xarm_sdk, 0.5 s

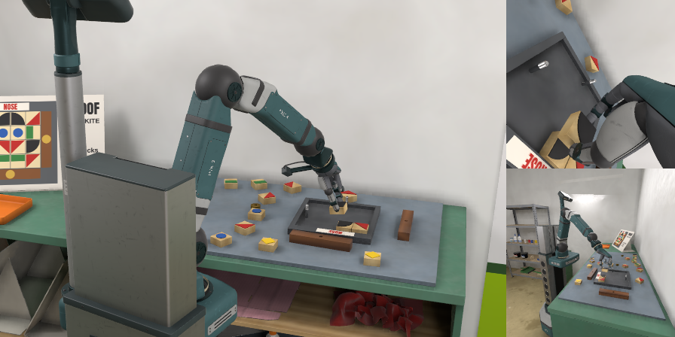R 593 -128 94, 8 -35 -93, 98 21 0, 21, tips 15 22 125, 15 72 126, 6 44 63. Base. Camera -1081 -833 821, 82 47 -33, 51 -86 2
arm.set_servo_cartesian([593.1, -128.3, 94.4, 179.8, 21.0, 102.3])
arm.set_gripper_position(188)
arm.move_thumb(15.1, 21.8, 124.6)
arm.move_index(14.8, 71.7, 125.7)
arm.move_middle(6.4, 44.5, 63.2)
base.move(0.0, 0.0, 0.0)

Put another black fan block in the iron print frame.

arm.set_servo_cartesian([596.7, -103.5, 81.0, 179.9, 20.8, 104.7])
arm.set_gripper_position(58)
arm.move_thumb(16.0, 33.4, 122.6)
arm.move_index(16.1, 60.2, 123.6)
arm.move_middle(6.4, 43.9, 63.8)
base.move(0.1, 0.0, 0.0)
